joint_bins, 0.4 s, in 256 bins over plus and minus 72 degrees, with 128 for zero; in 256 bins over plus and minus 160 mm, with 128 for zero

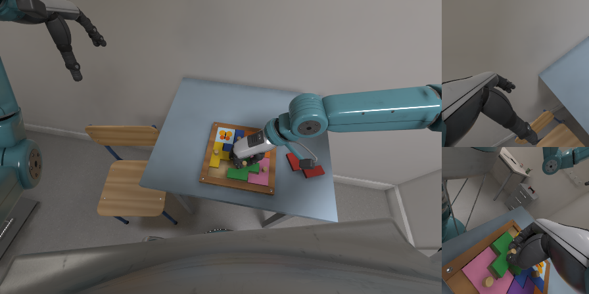R joints 81 50 -103 123 74 -38 -12, 345 -95 52, 0 0 -100, 8 100 0, 7, tips 14 35 124, 21 58 125, 4 56 125. L joints 57 25 -11 112 36 -115 16, 530 249 283, 0 0 -100, -99 17 0, 96, tips 15 12 123, 21 -106 124, 4 -106 125. Torso joints 302. Camera 136 -6 540, 48 -4 -87, -9 -100 0

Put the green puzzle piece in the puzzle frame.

126 128 128 127 125 129 129 0 128 128 128 128 128 128 128 128 128 128 128 128 128 128 128 128 255 128 128 128 128 128 128 128 128 128 128
